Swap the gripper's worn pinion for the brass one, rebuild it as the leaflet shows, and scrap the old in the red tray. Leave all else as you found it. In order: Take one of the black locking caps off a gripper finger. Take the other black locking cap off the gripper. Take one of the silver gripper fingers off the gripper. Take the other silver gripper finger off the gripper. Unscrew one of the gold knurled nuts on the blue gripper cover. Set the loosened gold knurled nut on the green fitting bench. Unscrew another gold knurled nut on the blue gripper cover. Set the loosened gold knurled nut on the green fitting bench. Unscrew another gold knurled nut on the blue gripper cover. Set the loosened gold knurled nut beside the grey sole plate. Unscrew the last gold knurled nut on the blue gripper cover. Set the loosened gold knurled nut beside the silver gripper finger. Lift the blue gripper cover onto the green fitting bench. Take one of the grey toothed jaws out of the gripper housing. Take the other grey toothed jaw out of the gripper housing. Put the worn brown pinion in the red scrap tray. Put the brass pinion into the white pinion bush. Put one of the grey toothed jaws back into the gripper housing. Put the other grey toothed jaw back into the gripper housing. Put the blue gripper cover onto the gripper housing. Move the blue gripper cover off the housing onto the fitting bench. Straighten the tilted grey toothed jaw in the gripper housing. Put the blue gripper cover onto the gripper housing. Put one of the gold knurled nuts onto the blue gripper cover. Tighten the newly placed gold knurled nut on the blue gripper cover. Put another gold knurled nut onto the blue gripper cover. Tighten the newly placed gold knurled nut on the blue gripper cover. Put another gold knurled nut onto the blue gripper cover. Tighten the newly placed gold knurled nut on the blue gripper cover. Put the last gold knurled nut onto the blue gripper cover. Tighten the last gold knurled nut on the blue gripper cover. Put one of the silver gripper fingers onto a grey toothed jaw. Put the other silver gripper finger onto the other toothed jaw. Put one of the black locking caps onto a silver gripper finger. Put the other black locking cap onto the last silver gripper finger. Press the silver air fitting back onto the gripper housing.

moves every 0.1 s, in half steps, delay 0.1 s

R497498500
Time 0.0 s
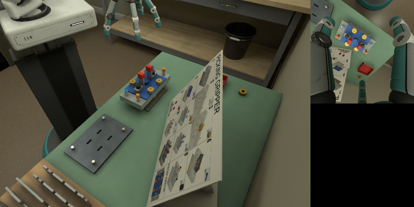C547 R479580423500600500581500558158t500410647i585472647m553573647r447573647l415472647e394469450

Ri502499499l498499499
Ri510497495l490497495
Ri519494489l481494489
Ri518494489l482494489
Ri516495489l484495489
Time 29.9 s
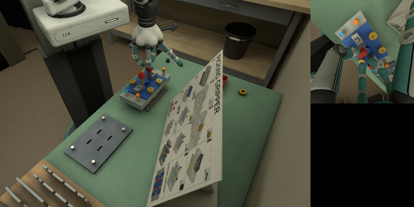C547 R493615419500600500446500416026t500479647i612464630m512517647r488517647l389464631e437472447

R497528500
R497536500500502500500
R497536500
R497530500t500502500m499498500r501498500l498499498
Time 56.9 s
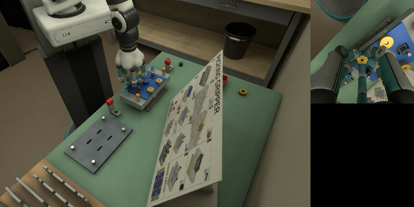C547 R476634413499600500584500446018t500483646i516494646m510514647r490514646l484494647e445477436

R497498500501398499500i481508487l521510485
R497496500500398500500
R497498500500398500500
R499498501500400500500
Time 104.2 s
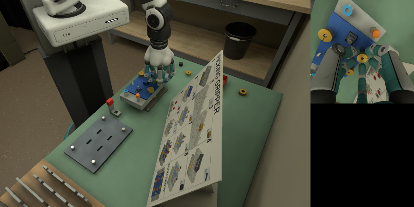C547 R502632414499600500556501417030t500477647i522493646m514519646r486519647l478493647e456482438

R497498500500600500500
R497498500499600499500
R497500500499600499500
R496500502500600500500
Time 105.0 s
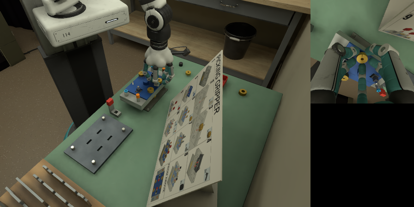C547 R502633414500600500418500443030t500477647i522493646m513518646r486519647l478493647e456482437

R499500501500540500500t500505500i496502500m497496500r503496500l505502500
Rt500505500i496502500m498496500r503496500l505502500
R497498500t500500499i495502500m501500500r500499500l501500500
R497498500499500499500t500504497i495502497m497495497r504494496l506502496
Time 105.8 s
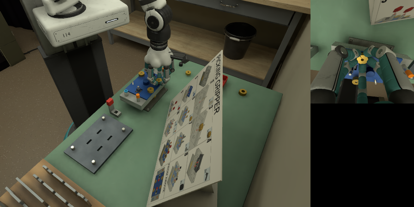C547 R502633414500600500404500474019t500483646i517494646m511514646r490515646l484494646e457482437

R497496500500442500500t500511494i486504492m491488492r509487491l515506491
R497496500500418500500
R497498500500404500500t500512494i484504491m491486491r511486490l516508490
R497496500501400499500t500514492i482505489m490484489r512484488l519509488
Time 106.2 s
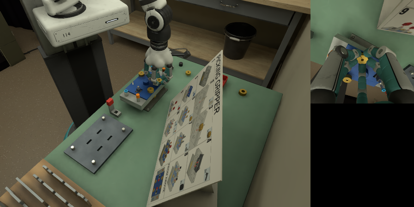C547 R502633414500600500422500438019t500483646i517495646m510515646r490514646l484494646e457482437

R497496500501400499500t500515491i480506487m489482487r513482486l521509486
R497498500500400500500
R497496500500398500500
R497496500500398500500l521509486
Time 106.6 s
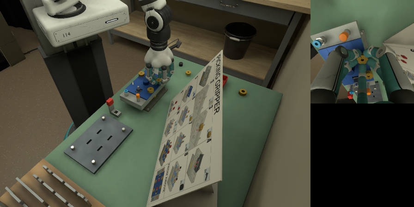C547 R502633414500600500487500401018t500483646i517495646m510515646r490514646l484494646e457482437

R497496500500398500500
R497496500500398500500
R497496500500400500500
R497496500500400500500
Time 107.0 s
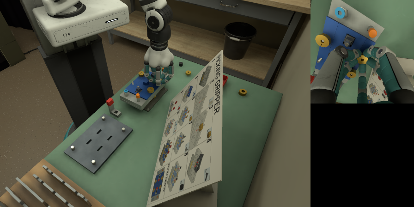C547 R502633414499600500554500416018t500483646i517495646m510515646r490514646l484494646e457482437

R499496501501398499500
R499496501501398499500
R497496500500400500500
R499496501499400499500i480505487r512481487l520510486
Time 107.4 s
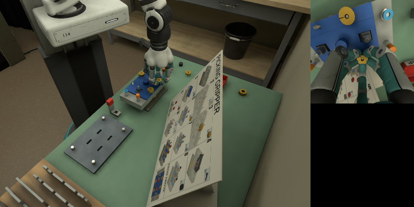C547 R502633414500600500599500487018t500483646i517495646m510515646r490514646l484494646e457482437

R499496501500398500500
R497496500500398500500
R497496500500400500500
R499496501500400500500
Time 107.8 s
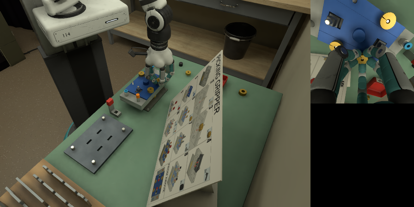C547 R502633414500600500579500561018t500483646i517494646m510514646r490514646l484494646e457482437

R499496501500398500500
R496496502501398499500
R496496502501400499500
R497496500500402500500
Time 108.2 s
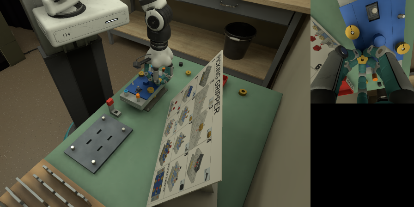C547 R502633414500600500514500599018t500483646i516494645m510514646r490514646l484495646e457482437

R497494500500412500500
R496494502500428500500
R496496502500460500500
R497498500500488500500t500515492i481507488l521510486
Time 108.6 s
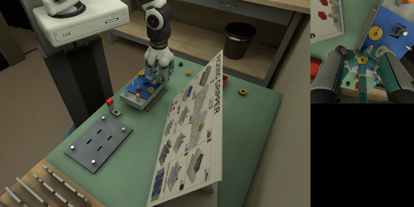C547 R502632414500600500455500589018t500483646i516494645m510514646r490515646l484495646e456482438

hold
hold
R497490500t500512494i484506491m491485490r510483489l518509489
R499480501500502500500t500510495i487505493m492487492r508485491l515508491
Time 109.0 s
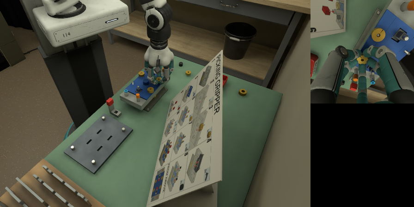C547 R502632414500600500445500584018t500483646i516494645m510514646r490515646l484495646e456482438

R502472504499514499500
R507468507499532499500t500511494i486505492m492488492
R517462511500560500500r508486491
R526458516500582500500t500512494i485505491m491487491r509485490l516508490
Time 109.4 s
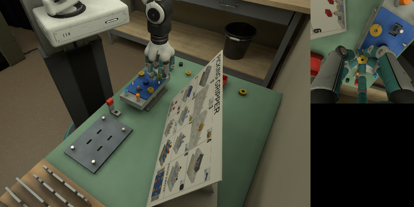C547 R503627415500600499456501590019t500483646i517494646m511514646r490514646l484495646e453479440

R523464516500580500500t500513493i483506490m490485490r510483489l518508489
R516474512501558499500t500515492i481506488m488483488r511481487l520509487
R496500499501496499500t500515491i480507487m488482487r512481486l521509486
R477526487500438500500
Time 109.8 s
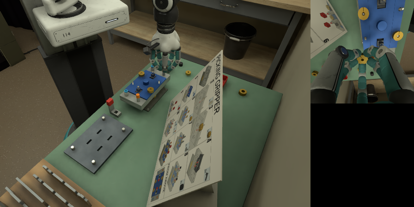C547 R508620418500600499505501600019t500483646i517494646m511514646r490514646l484495646e450477443

R473532485500426500500
R480522489500444500500
R499496501500502500500
R517472514500562500500
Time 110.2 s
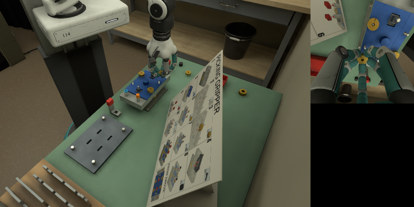C547 R504625415500600500465500594018t500483646i517494646m510514646r490515646l484495646e452479441

R526462519500590500500
R529462519500596500500
R529464519500596500500
R527470518500594500500
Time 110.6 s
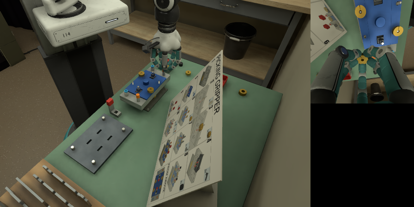C547 R510619419500600500523500597018t500483646i517494646m510514646r490515646l484495646e450477444

R527486518500594500500
R527506518501596499500
R529532516501596499500
R527558518500594500500m487483487r511480486
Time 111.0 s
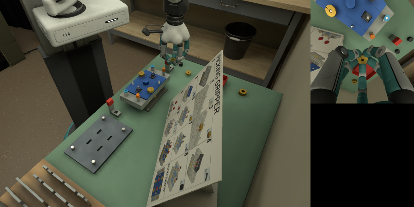C547 R516615422500600500576501564018t500484646i516493645m511514646r490515646l484495646e452478446

R527576518500594500500
R527584518501596499500
R522570515501578499500i482509488m487482487
R509532508500538497500
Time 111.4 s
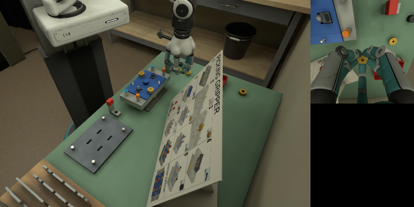C547 R523630426499600500600501497018t500484646i516494645m510515646r490515646l484495646e466487443

R493486499500492497500
R477442489499446499500
R476436488500436500500
R493490499500488500500
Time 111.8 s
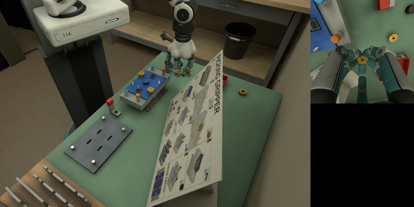C547 R523631426500600500599500490018t500484646i516494645m510515646r490514646l484495646e465486444

R513548510500546500500
R525576515500572500500
R523576513500572500500
R513564510500552500500
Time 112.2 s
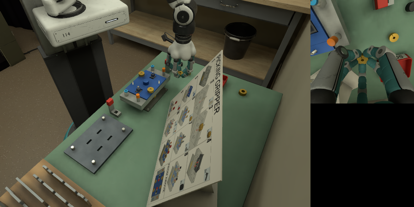C547 R525638428500600500596500470018t500484646i516494645m510515646r490514646l484495646e470490443

R506548505501530499500
R500530503501514499500
R497518500t500509495i488506493m492487492r508486492l514506491
Rt500502499i497501498m498497498r502497498l504502498
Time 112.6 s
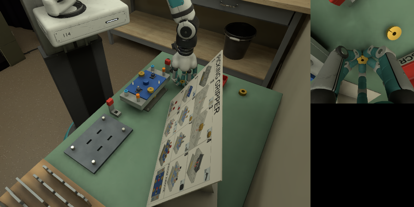C547 R528649429500600501584501446018t500484646i516494645m510515646r490514646l484495646e478498442

Rt500499500i501500500m500501500r500501500l499500500
hold
Rt500499500m500501500r499500500l499500500
Ri501500500r499500500
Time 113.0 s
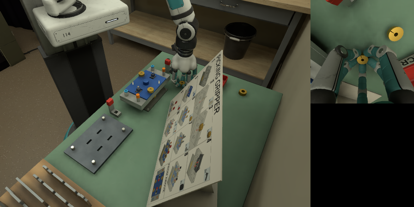C547 R527650429500600501584501446022t500482646i518493646m511516646r489516647l482494647e479499442

Rt500497499i503499499m502503499r498503499l497499499
Rt500494500i506499500m504504500r497504500l494498500
hold
Ri503499501m502501500
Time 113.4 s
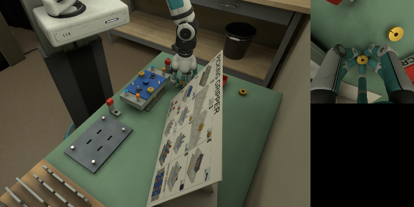C547 R527650429500600501584501446027t500479646i520493645m512518646r487518646l480493646e479499442

Rl499500500
Ri500500501m500499500
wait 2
R499486501
R496470499499504499500i499500500r500499500
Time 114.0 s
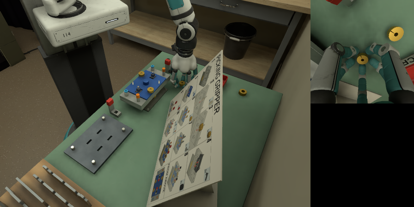C547 R527650429500600501584501446033t500475646i524492647m514520646r486520647l477492647e479499442

R484450491500530500500t500501500
R471434481500560500500
R461422471500582500500
R458424469501586501500
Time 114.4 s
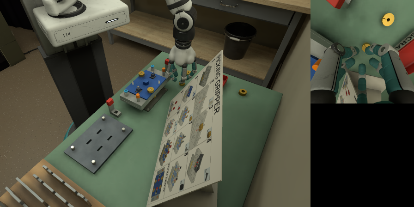C547 R524638426501600500563500422032t500476646i523492647m514519646r486519647l477492647e471492442

hold
R502506504499494501500
R525548520499446501500
R533564529500422500500
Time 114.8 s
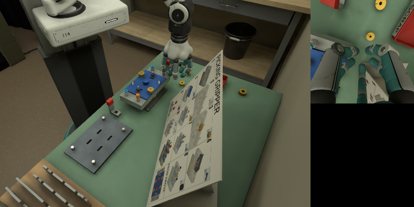C547 R521633424500600500547500411032t500476646i523492647m514519646r486519647l477492647e465486442

R513530512500462500500
R486478492500522497500
R465442476500568497500
R457428467500592500500
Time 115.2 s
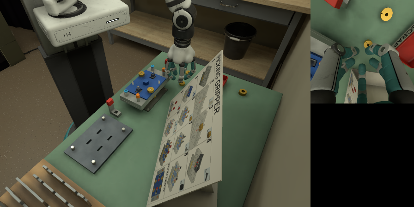C547 R524638426500600500561500421032t500476646i523492647m514519646r486519647l477492647e469490442

R455428466501602501500
R455436466500604500500
R454456465499602501500
R454476465500602503500
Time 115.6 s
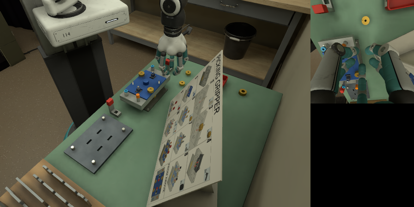C547 R513622417501600500481500402032t500476646i523492647m514519646r486519647l477492647e455480442

R456496465501602501500
R454510465500602500500
R454514465499602501500
R455516466499600501500
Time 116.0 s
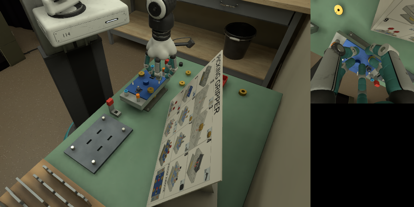C547 R503622409500600501417501445032t500476646i523492647m514519646r486519647l477492647e450478439

R461516469499590501500
R465514476500574500500
R474510484500552500500
R484506491499532501500
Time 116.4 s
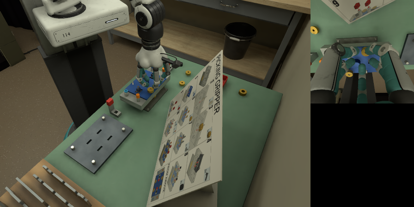C547 R496625403500600501400500500032t500476646i523492647m514519646r486519647l477492647e448478435

R493502496499516501500
hold
R497498500
hold
R496500502
R496508502
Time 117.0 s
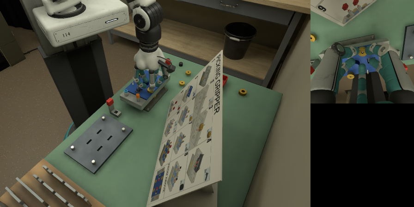C547 R494626402500600500401499516032t500476646i523492647m514519646r486519647l477492647e448479434

R497518500499500499500
R499524499
R497526500
R496520502
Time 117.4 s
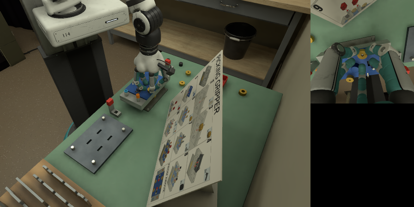C547 R494630402500600500401500516032t500476646i523492647m514519646r486519647l477492647e451480433

R497514500t500501500i498501500m499499500r501498500l502501500
Rt500505500i495502500m497497500r503496500l505502500
R497500500i495502500
Rt500505500i495502500m497496500r504496500l505501500
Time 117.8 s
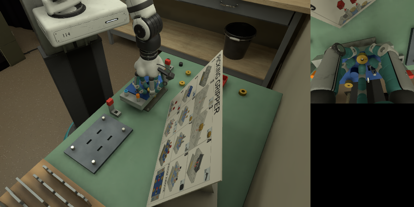C547 R494634402500600500401500516031t500477646i522493647m514519646r486519647l477493647e453482431

Rt500505500i494502500m497496500r504496500l505501500
Rt500499500i497501500r504495500l505502500
Rt500501499i497501498m500499499r502498498l502501499
Rt500507496i489504494m495492495r506491494l510503495
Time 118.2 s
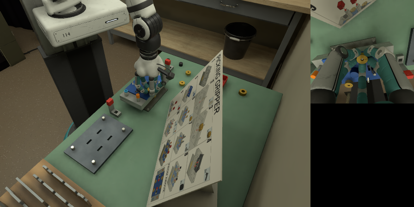C547 R494633402500600500401500516022t500480647i518494648m511516647r489515648l482494648e453482431

Rt500514493i481506488m490486490r511485488l517505489
Rt500518490i476508484m487482486r514481485l522507485
Rt500516491i477508485m487483487
hold
Rm488483488l521505487
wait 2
R497496500500470500500
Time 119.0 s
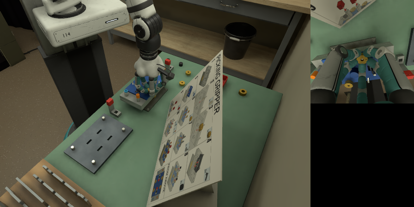C547 R494634402500600500401500516018t500482646i516494647m510514646r490514646l483495646e453482431

R497496500500438500500
R497496500500418500500
R497496500500406500500
R497496500500400500500
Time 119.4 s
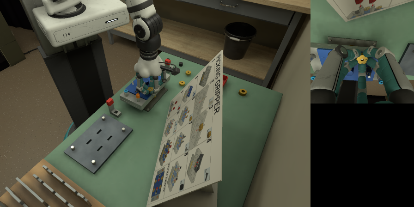C547 R494634402500600500401500485018t500482646i516495647m510514646r490513646l483495646e453482431

R497496500500398500500
R497496500500398500500
R497496500500398500500
R497496500500398500500
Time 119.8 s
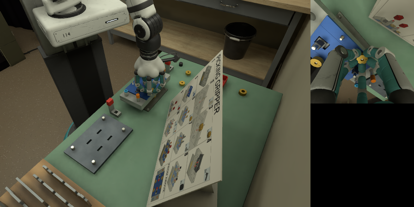C547 R494634401500600500448500415018t500482646i516495647m510514646r490513646l484495646e453482431

R497496500500400500500
R497496500500400500500
R497496500500398500500
R497496500500398500500i477507485m489482488
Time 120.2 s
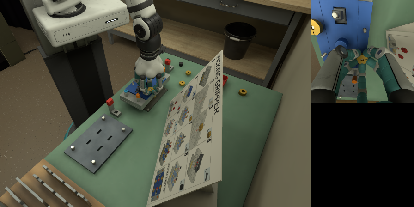C547 R494634401500600500523500403018t500482646i516495647m510514646r490514646l484495646e453482431

R497496500500400500500
R497496500500400500500
R496496502500398500500
R496496502500398500500
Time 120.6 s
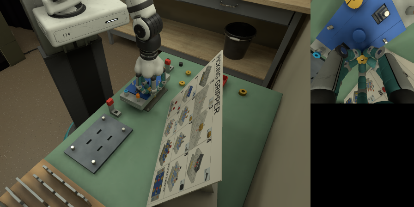C547 R494634401500600500585500447018t500482646i516494647m510514646r490514646l484495646e453482431

R497496500500398500500
R497496500500400500500
R497496500500400500500
R497496500500398500500
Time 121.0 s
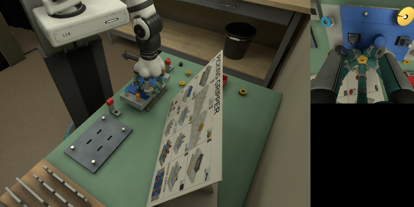C547 R494634402500600500598500522018t500482646i516495647m510514646r490514646l483495646e453482431

R497496500500398500500r514482486l522504486
R497496500500398500500
R497496500499400499500
R497496500499402499500t500512493i483505489m491487491r511486490l517504490
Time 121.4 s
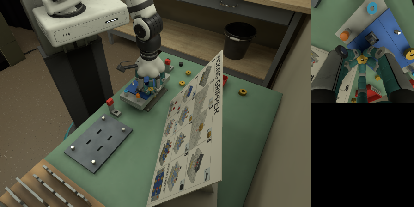C547 R494634402500600500554500584018t500482646i516495647m510514646r490514646l484495646e453482431

R497496500500412500500t500504498i494502497m497495497r504495497l506501497
R497496500500428500500t500499500i501500500m501500500r500501500l499500500
R497496500500460500500
R497494500500492500500t500499500m501500500r500500499
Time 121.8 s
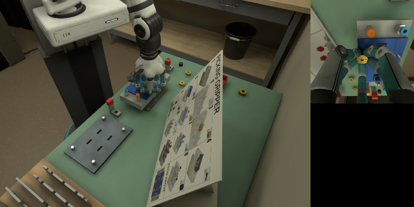C547 R494634402500600500496500600020t500482646i517494647m511515646r489514647l483494646e453482431

R497492500500528500500i500499499m500500499r500500499l500500499
R497492500500560500500t500497499i502499499m501502499r499502499l498499499
R497494500500582500500i504499499m502503499r498503499l497498499
R497496500500594500500t500498500m502503500
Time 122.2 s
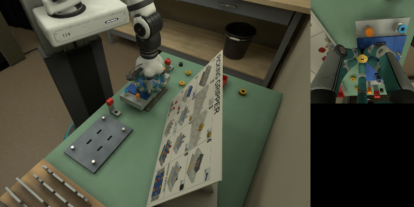C547 R494632401500600500508500600024t500480646i519493647m512516646r488516647l481494646e452482431

R496498502500600500500m501501500r498502500
R496498502500602500500t500499501i502499501m500501501r499501501l499500501
R497498500500600500500l499500501
R497498500500600500500
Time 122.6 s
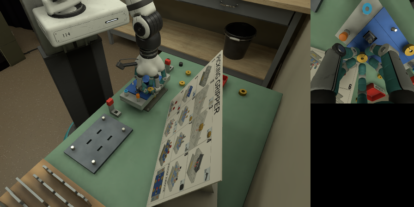C547 R494632401500600500574500567029t500478646i522493646m514518646r486519646l478493646e452482431

R499498501500602500500
R499498501500602500500
R497498500500600500500
R497498500500600500500
